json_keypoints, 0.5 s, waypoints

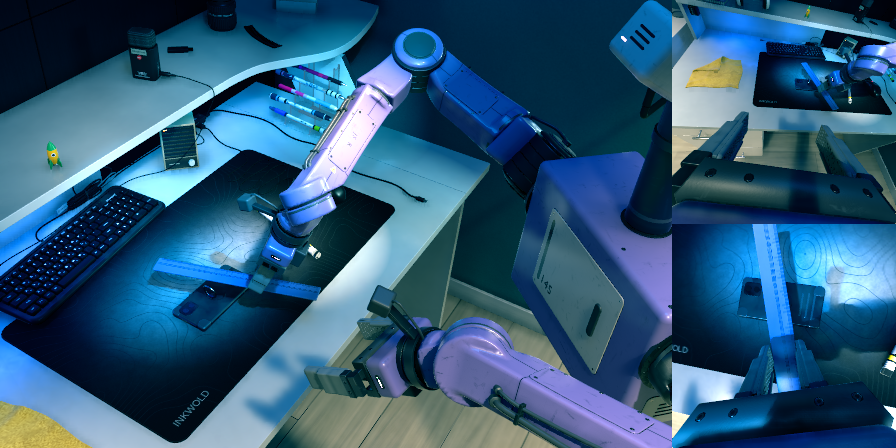R 533 -318 83, 37 -17 -91, -43 -90 0, 33. L 481 56 290, 49 -66 -57, -80 -60 1, 94. Camera 661 641 997, -21 -75 -63, -97 23 4
{"right": {"points": [489.3, -296.9, 192.9, 544.6, -294.0, 83.3, 521.9, -341.5, 83.2]}, "left": {"points": [422.6, 134.7, 358.9, 435.7, 21.3, 290.9, 526.8, 89.8, 289.7]}}

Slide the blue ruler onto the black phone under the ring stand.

{"right": {"points": [516.6, -323.9, 159.3, 559.4, -349.7, 49.7, 545.8, -364.5, 49.7]}, "left": {"points": [422.6, 134.9, 358.9, 435.6, 21.5, 291.0, 526.8, 90.0, 289.7]}}
